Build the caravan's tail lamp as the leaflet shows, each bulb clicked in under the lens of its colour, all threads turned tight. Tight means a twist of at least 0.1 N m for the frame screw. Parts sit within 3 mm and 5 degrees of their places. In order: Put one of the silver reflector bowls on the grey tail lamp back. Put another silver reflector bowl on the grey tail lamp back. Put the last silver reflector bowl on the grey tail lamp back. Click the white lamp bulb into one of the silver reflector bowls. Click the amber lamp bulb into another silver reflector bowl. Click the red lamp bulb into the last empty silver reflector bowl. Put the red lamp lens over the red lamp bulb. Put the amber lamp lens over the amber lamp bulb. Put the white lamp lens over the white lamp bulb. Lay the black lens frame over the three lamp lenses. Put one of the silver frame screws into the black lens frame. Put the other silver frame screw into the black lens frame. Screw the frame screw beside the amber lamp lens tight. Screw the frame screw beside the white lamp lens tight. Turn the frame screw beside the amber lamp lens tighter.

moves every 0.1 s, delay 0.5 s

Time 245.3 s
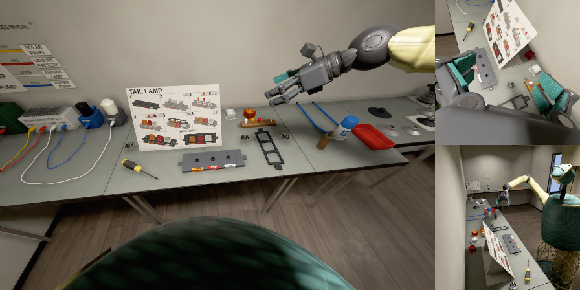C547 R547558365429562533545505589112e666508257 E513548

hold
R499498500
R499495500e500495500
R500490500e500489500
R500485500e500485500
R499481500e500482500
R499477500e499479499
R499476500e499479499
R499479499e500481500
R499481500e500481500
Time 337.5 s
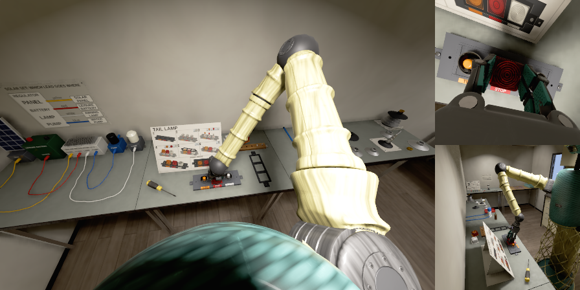C545 R500685368494593535599500515055e563532380 E478546

hold
R500504500
hold
hold
R500503500
R500502500499500499510
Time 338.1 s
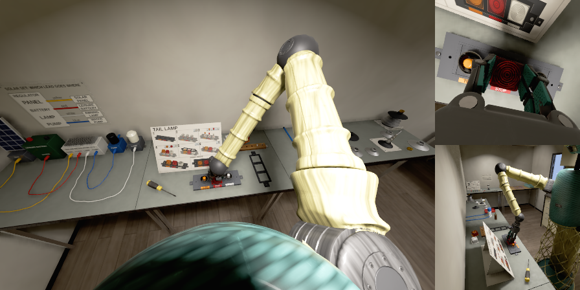C545 R500685368494593536599500515055e563532381 E478546

R500501500499500499504
hold
R500500500500500500500
hold
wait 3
R500500500500500500490
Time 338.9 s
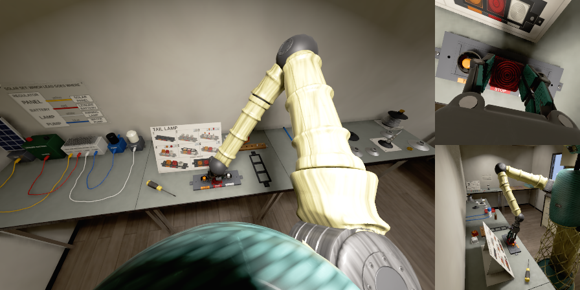C545 R500685368495593535599500515059e563532380 E478546

hold
hold
hold
hold
hold
hold
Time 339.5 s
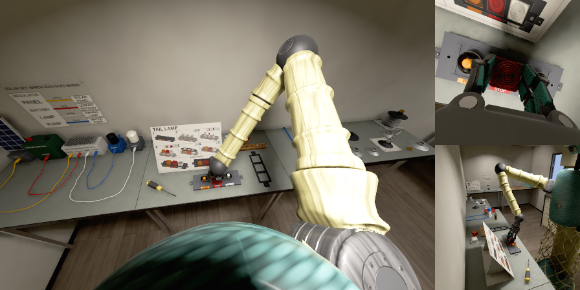C545 R500685368495593535599500515055e563532380 E478546

hold
R500500500
R500500501
R499500501
R498501500
R498501498
R499501497
R501501498
R502501499
hold
R500502500
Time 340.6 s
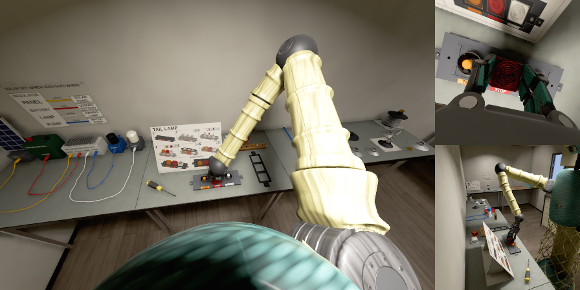C545 R500685368495593535599500515055e562532380 E478546

hold
hold
R500502500500500500510
R500502500500500500504
hold
hold
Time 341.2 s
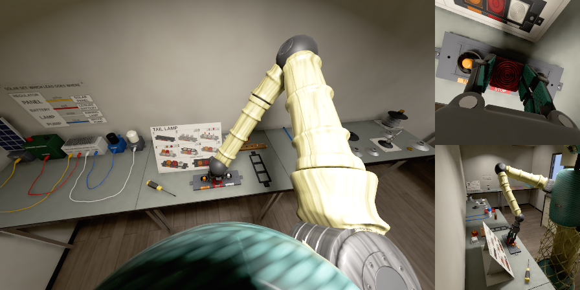C545 R500685368495593535599500515055e562532380 E478546

hold
hold
R500484500e506486494
R501469502500500500518e510470488
R508462510501499500500e517460482
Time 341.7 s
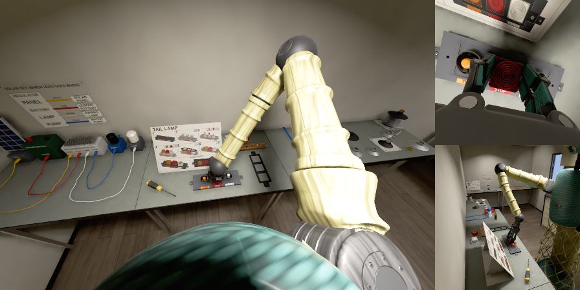C545 R500686368495593535599500515059e562532380 E478546

R515462519501497500500e524458478
R520468529501496500500e529463477
R525474536502496500500
R527477537502495500500
R526477537502495500500
R525480537502495500500
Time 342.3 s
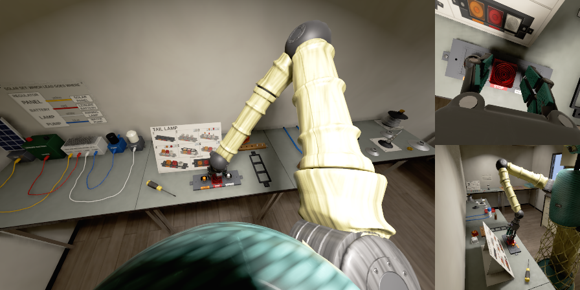C545 R502675370494593536599500516077e567521376 E478546

R526484539502495500500
R527489542502495500500
R527494543502495500500
R526499542502494500500
R526502543503494500500
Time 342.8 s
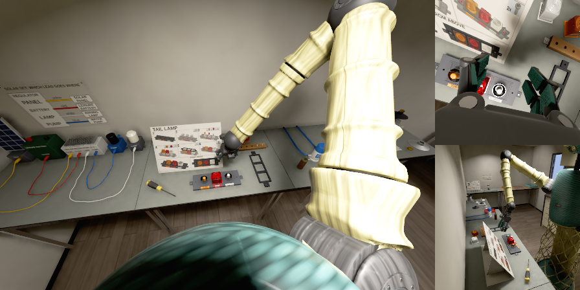C545 R514660388490592538597501525077e582504363 E478546

R524507542503495501500
R524512542502496501500
R524514543502495500500
R523515543502495500500
R522514541503495500500
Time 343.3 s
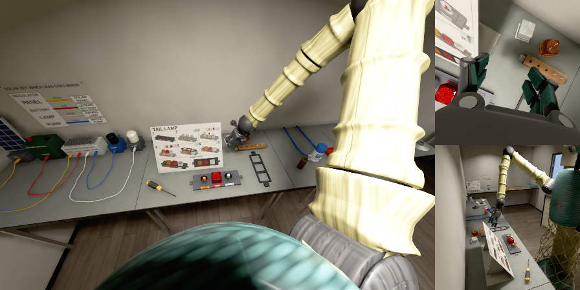C545 R529655412484591539594501535077e587497357 E478546

R522514540503495500500
R522515540502495501500
R520517538502496501500
R514521526502497500500
R508523514
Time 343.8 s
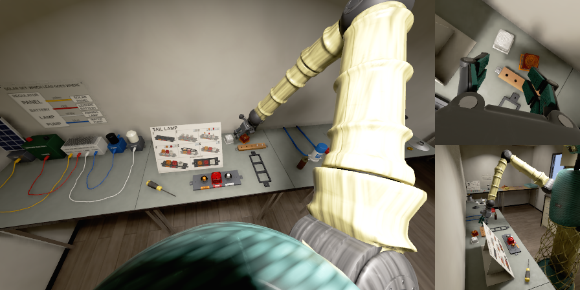C545 R542662436479589541590501544077e588506362 E478546

R502519504
R500513500
R498508499
R498505499
R500503499
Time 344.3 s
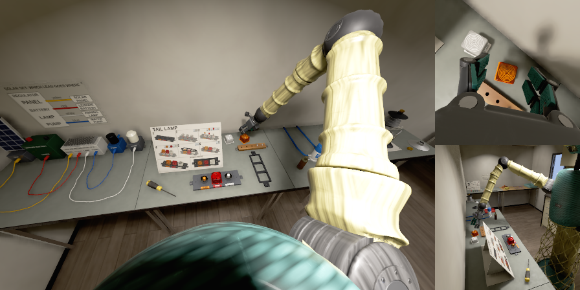C545 R553671456474587541585500552077e589520370 E478546

R500501499
hold
hold
hold
hold
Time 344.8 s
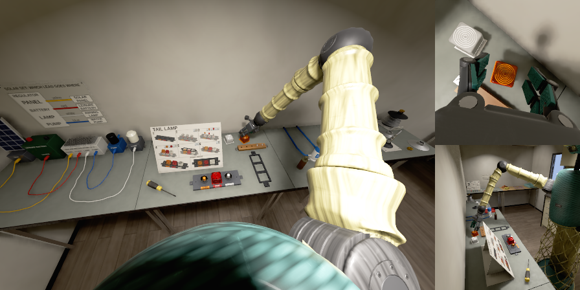C545 R553679458474587542585500552077e592527372 E478546

hold
R499499500
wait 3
R499507500
R499516500500501500500
R499520500
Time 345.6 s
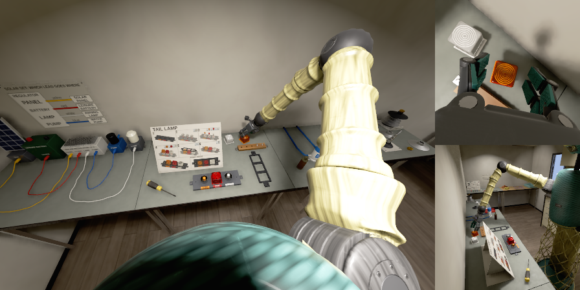C545 R553679458474587542585500552077e592527372 E478546

R499519500
R499513499
R500507499
R500503499
hold
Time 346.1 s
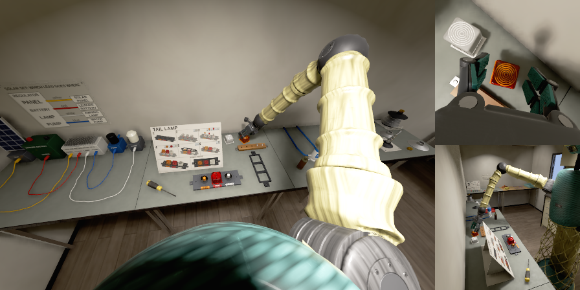C545 R553684458475587542586500551077e593531373 E478546

hold
R499499499500500500472
hold
hold
hold
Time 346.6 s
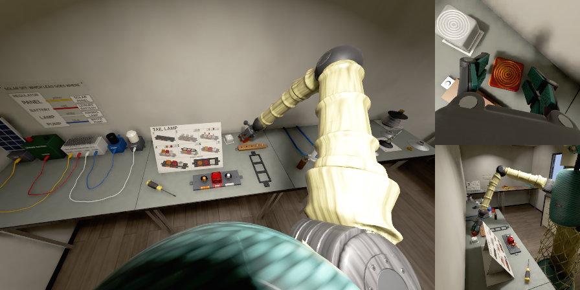C545 R553689458475587542586500551077e595537375 E478546

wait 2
R498484495
R496469488
R491467473500503500500
R486474458500505500500
R484480452500505500500
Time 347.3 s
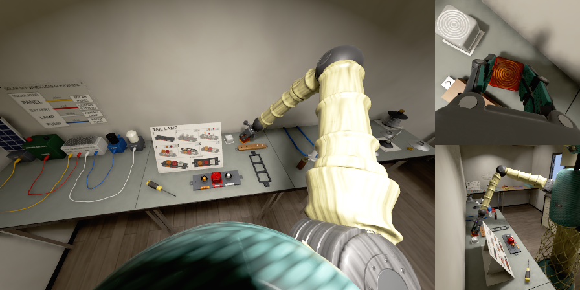C545 R553689458475587542586500551055e595537375 E478546

R484483451500504500500
R484484451500504500500e522487482
R482483450499505501500e518489484
R479484451499505500500
R476486451500505500500
